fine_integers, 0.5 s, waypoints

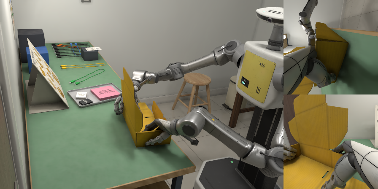R 748 -94 835, 2 71 -70, 95 21 25, 95, tips 10 -2 134, 25 110 136, 7 110 135, -11 111 131. L 740 145 824, 71 -12 -70, 12 99 -5, 4, tips 17 -39 133, 24 -59 133, 7 -60 134, -11 -60 130. Base. Camera 1107 1010 1510, -31 -84 -44, -95 32 7
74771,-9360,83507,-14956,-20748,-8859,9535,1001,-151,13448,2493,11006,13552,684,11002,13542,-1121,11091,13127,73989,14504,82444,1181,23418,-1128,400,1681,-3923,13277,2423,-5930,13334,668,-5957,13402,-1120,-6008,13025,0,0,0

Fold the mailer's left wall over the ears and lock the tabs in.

75263,-10132,83591,-14916,-20930,-8991,10281,897,-580,13342,2624,11314,13429,684,11302,13542,-1121,11291,13127,74014,14278,81417,1392,23322,-1218,10,1999,-6810,12039,2287,-4828,12855,628,-5319,13086,-1117,-5810,12944,-19,4,6
